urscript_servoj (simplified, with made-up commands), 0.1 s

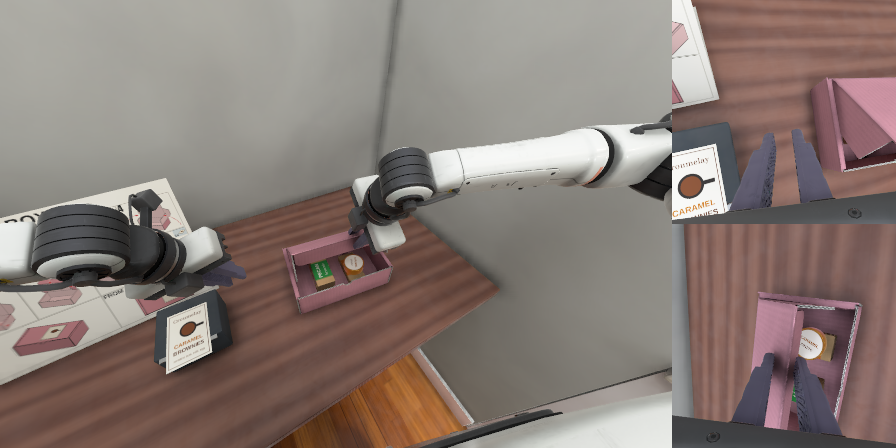R joints 101 44 -103 122 -113 73 -15, 492 -146 159, 46 5 -88, -88 -11 -47, 24. L joints 100 51 -104 127 -110 63 96, 454 129 147, 40 -23 -89, 16 -94 31, 20. Torso joints 365. Base. Head -13 43. Camera 150 -18 540, 71 -16 -68, -22 -97 0
right: servoj([1.7647, 0.7693, -1.7975, 2.1210, -1.9749, 1.2779, -0.2555])
right: rq_move(207)
left: servoj([1.7526, 0.8877, -1.8226, 2.2249, -1.9276, 1.0990, 1.6686])
left: rq_move(215)
set_torso([0.365])
set_base([0.000, 0.000, 0.0000])
set_head([-0.2256, 0.7511])

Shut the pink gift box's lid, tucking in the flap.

right: servoj([1.6878, 0.8231, -1.8641, 2.2819, -2.3052, 1.2693, -0.0594])
right: rq_move(210)
left: servoj([1.6571, 1.1660, -1.8042, 2.3301, -1.9985, 0.8756, 1.6928])
left: rq_move(191)
set_base([0.000, 0.000, 0.0005])
